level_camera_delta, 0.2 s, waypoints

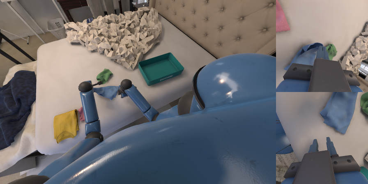R -143 725 363, -29 95 14, -39 -25 88, 31. L -405 675 412, -34 80 50, -18 -58 80, 1. Base. Camera 809, 0 88 48, 100 0 0

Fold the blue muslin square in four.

R477507502498496494497 L500500500500500500499 B500500500
